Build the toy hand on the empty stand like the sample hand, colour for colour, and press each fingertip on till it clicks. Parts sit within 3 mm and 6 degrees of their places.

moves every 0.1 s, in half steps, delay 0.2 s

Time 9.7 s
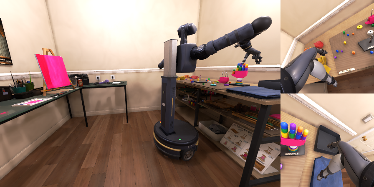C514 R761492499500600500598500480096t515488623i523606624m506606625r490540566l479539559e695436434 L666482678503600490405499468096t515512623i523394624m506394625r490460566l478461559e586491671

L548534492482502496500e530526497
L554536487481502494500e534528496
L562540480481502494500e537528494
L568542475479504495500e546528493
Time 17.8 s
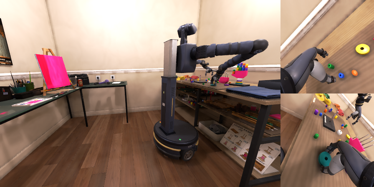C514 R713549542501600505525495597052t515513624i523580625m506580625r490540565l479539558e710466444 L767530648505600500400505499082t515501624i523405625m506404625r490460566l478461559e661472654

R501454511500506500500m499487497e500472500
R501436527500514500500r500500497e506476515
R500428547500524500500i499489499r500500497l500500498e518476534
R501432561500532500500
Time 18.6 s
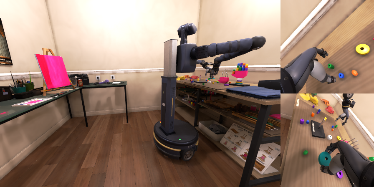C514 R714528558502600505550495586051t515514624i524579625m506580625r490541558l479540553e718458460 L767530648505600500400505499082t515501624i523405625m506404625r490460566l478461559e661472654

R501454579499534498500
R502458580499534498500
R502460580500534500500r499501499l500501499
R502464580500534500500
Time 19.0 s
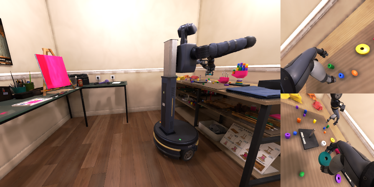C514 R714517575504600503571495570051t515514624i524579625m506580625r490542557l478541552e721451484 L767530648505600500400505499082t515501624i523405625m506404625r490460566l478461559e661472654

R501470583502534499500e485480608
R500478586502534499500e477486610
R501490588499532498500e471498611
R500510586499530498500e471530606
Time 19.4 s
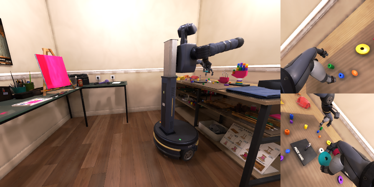C514 R714510593504600503587495549051t515514624i524579625m506580625r490542556l478542551e718448508 L767530647505600500400505499082t515501624i523405625m506404625r490460566l478461559e661472654

R500528577502528499500e475568593
R500540552502518499500e484572559
R502542524502508499500e494562526
R501530506e498546513
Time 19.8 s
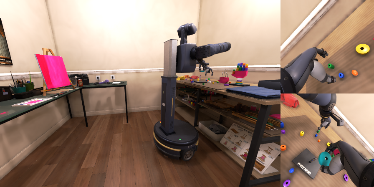C514 R714513611505600501596495529051t515514624i524579625m506580625r490542556l478542551e712459527 L767530648505600500400505499082t515501624i523405625m506404625r490460566l478461559e661472654

R500518500t500521497i499490499m501489498r500501499e502530499
Re502524499
R500502500500500500500
hold
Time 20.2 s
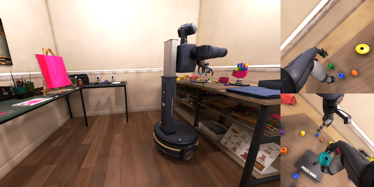C514 R714519613505600502596495527051t515514624i524579625m506580625r490543556l478542551e712466528 L767530647505600500400505499082t515501624i523405625m506404625r490460566l478461559e661471654

R499500498t501519497i499491499
Rt501518497m499490498
Ri499492499
Rt501517497
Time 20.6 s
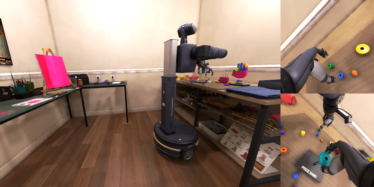C514 R714519613505600502596495527051t514514624i524579625m507580625r490543556l478542551e712467528 L767530648505600500400505499082t515501624i523405625m506404625r490460566l478461559e661472654

R496504502499500498500m500490498
R492506502t501519497
R492506502499500498500
R494506501t502520497i499491499m500489498
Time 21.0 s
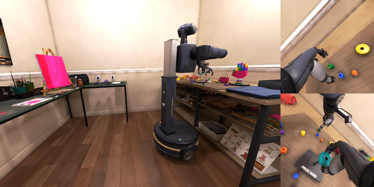C514 R714520613506600501596494527051t514514624i524579625m506580625r490543556l478542551e712467529 L767530648505600500400505499082t515501624i523405625m506404625r490460566l478461559e661472654

R497510499e500516500
R500514500e499526498
R502518499e498528501
R501526497e499526498
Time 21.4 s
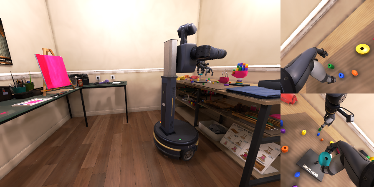C514 R713522613506600501596494527051t515514624i524579625m506580625r490543556l478542551e712471529 L767530648505600500400505499082t515501624i523405625m506404625r490460566l478461559e661472654

R501536497e500530496
R498538501500500500500
R496532502
R496528500e496530500
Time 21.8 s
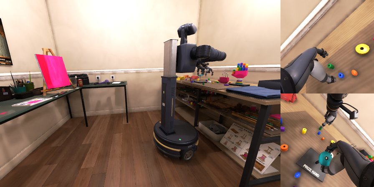C514 R713527613506600501596494527051t514514624i524580625m506581626r490543556l478542551e711476529 L767530647505600500400505499082t515501624i523405625m506404625r490460566l478461559e661472654

R497532499e494544497
R498540501t502518498m500488497
R496546502e492538498
R496544502e489546497
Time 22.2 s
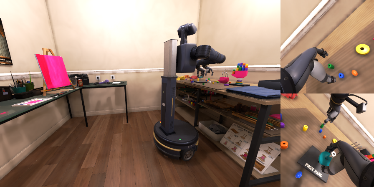C514 R713534613507600501596493526051t514515624i524580625m506581626r490543556l478542551e710483529 L767530647505600500400505499082t515501624i523405625m506404625r490460566l478461559e661472654

R497538499e491538496
R497530499
R496516500t503517497
R496506502
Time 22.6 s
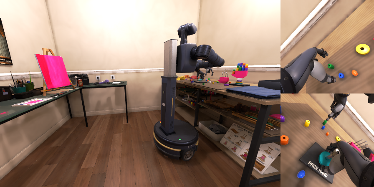C514 R713543613507600501596493526051t514514624i524580625m506581626r490543556l478542551e708491528 L767530647505600500400505499082t515501624i523405625m506404625r490460566l478461559e661472654

hold
Rt503518497
Rt502514498i499492499m500491498 L500500500
R496500500t501505500i500497500m500497500 L500500496
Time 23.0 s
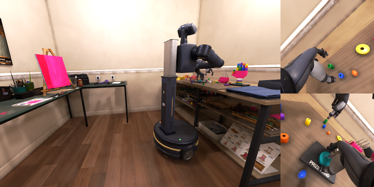C514 R713545613507600501596493526051t514514624i523580625m506581626r490543556l478542551e708491528 L767530647505600500400505499082t515501624i523405625m506404625r490460566l478461559e661472654

R496498500t500499500i500501500m500501500 L502498490
Rt500498500i500502500m500502500 L503498485500502500500
R498494501t500497500i500503500m500503500 L502498478
R500476500t500496500i500504500m500503500 L501498472
R502454495t500488500i500511500m500510499r500498504l500498504 L503496467500502500500
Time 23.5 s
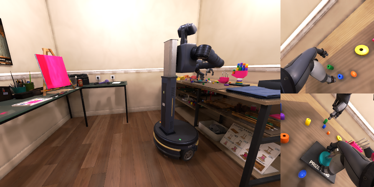C514 R713544613507600501596493526055t514513624i524582625m506584626r490543556l478542551e708491528 L768530645505600500400505500082t515501624i523405625m506404625r490460566l478461559e662472653

R511442474500504500500t501490500i500508500m500508499l500499503 L506496456500504500500
R523438449500508500500r500498507l501498506 L508498443500506500500
R533448430500510500500l501500503e533474444 L510500434500508500500
R540464418501512502500r500500504l500500503e535478429 L509504432500506500500
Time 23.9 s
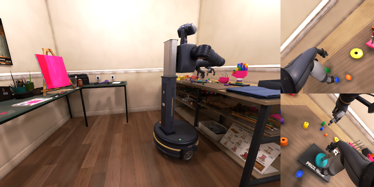C514 R714534610507600501597493525075t515502624i524592626m506592625r490541559l478540554e712486524 L768529637505600500400505502082t515501624i523405625m506404625r490460566l478461559e664471651

R542474412501512502500r500500502l500500502 L510512429500506500500
R541482410498514501500r500500502 L511520431500508500500e525504471
R542488409498514501500r500500502e519494422 L509530436500508500500e522508468
R542492409498514501500l501500501e514492416 L507538444500508500500e520516474
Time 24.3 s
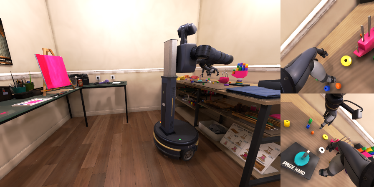C514 R723526591506600501599493516076t515501624i524592626m506593625r490541564l478540558e719483507 L771531621505600500400505507082t515501624i523405625m506404625r490460566l478461559e669472645

R541498410500514500500e509494416 L504540461
R541506410500514500500 L501540481
R542508409499512503500l500499501 L502524495
R541514410499512503500 L498514501
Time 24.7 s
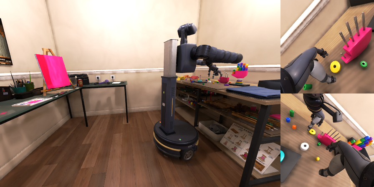C514 R733525571506600501600494505076t515501624i524592626m506593625r490541566l479540559e721482488 L772539611505600500401505512082t515501624i523405625m506404625r490460566l478461559e672475640

R539522411500514500500
R538530414500514500500e485504424
R537542421500512500500e482504432
R530554434498510501500
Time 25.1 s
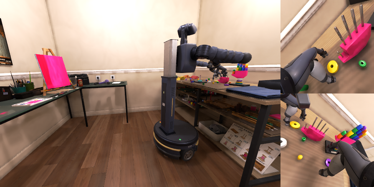C514 R742529551505600500600495495076t515501624i524592626m506593625r490541566l478539560e719484469 L772542611505600499401505512082t515501624i523405625m506404625r490460566l478461559e672477640

R519554458
R508546482500502500500
R502526495 L500500500
hold
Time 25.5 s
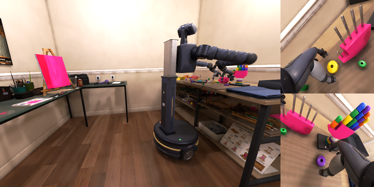C514 R748540539504600499599495489076t515501624i524592626m506593625r490541566l478539560e716488461 L772542610505600500401505512082t515501624i523405625m506404625r490460566l478461559e672477640

hold
hold
hold
L500518500500502500500t500491500i500508500m500508500
L499534498t500487500i500512500m500512500
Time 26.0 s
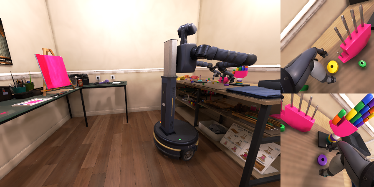C514 R748542539505600500599495489076t515501624i524592626m506593625r490541566l478539560e715488461 L772542610505600499401505512082t515501624i523405625m506404625r490460566l478461559e672477640

L499534498t500488500i500512500m500512500
L500522500t500489500i500512500m500512500
R500500500 L498512501t500499500i500501500m500501500
Lt500492499i500503499m500504499r500499499l501500499
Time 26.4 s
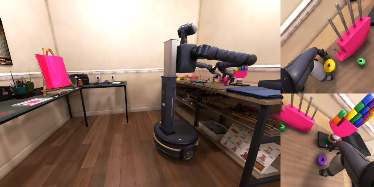C514 R748542539505600500599495489076t515501624i524592626m506593625r490541566l478539560e715488461 L772549610505600499401505513054t515488624i523419625m506418625r490460566l478461559e673480639

Lt500497500i500505500m500505500r500499500l501500500
Lt500496500i500505500m500505500
Lt500501500i500500501m501500500
L500494500t500491499i500502500m500502499r500500499l500500499
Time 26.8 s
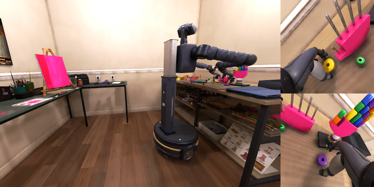C514 R748542539505600500599495489076t515501624i524592626m506593625r490541566l478539560e715488461 L772549610505600499401505512048t515485624i524422625m506422625r490460566l479461559e673481639

L498474501t501482497i499506499m500506498r500500497l500500497
L491450500t501478496i499510498m500510498
L469430501i499511498r500500497e480454540
L449418502t501479496i499512498m500512497r500500497l501499498e466444555
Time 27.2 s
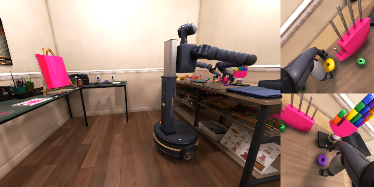C514 R748542539505600500599495489076t515501624i524592626m506593625r490541566l478539560e715488461 L771544610505600500401505512045t515482624i523422625m506422625r490460564l479461557e672478641

L435420505l501499498e455444560
L426426506r500500497l501499498
L419432505t502478496m500510498r500500497l500500498
L415434502
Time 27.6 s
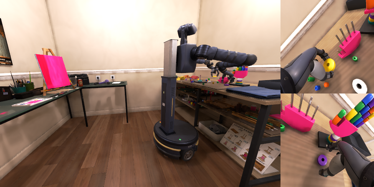C514 R748542539505600500599495489076t515501624i524592626m506593625r490541566l478539560e715489461 L758526611506600500401506512045t515483624i523422625m506423625r490460561l479460555e662466654

L412440504r500499497l500500498
L408446506e431470546
L404458506e428476543
L401472505r499499499l500499499e426486540
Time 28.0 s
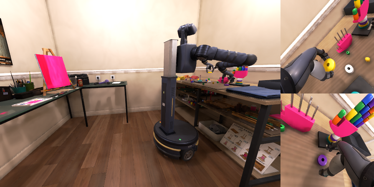C514 R748542539505600500599495489076t515501624i524592626m506593625r490541566l478539560e715488461 L739513612506600500401506512045t515482624i524422625m506423625r490459557l479460552e647459664

L402498507e428498534
L411522507
L438538503r500498499
L469544501
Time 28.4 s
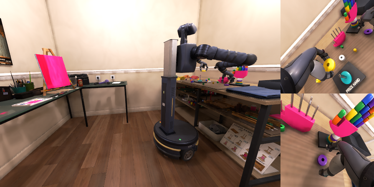C514 R748542539505600500599495489076t515501624i524592626m506593625r490541566l478539560e715488461 L718512613506600500401506512045t515482624i524422625m506423625r490458556l478459551e631458672

L490534498
L500518500
L500508500
hold
